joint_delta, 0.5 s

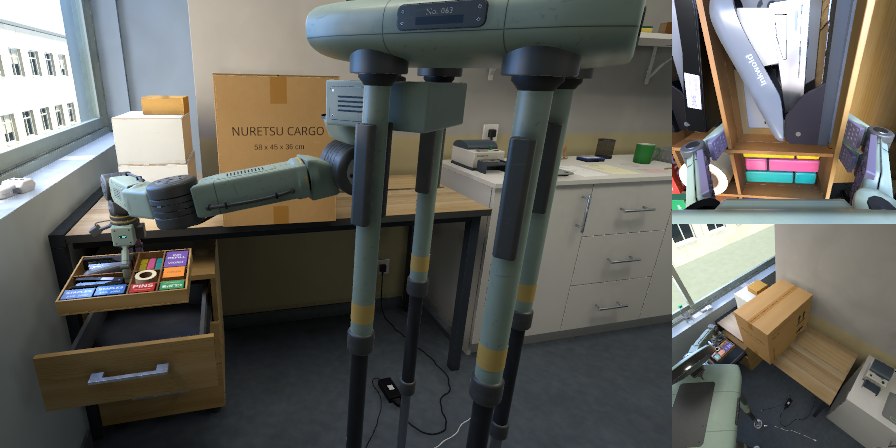R joints -56 81 93 74 -84 -82 113, 813 187 676, 4 -3 -100, 75 -66 5, 108. Torso joints 598. Base. Camera -234 762 1194, 52 -79 -33, -83 -55 2

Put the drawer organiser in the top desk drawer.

R530459538446525542512473 B500500500
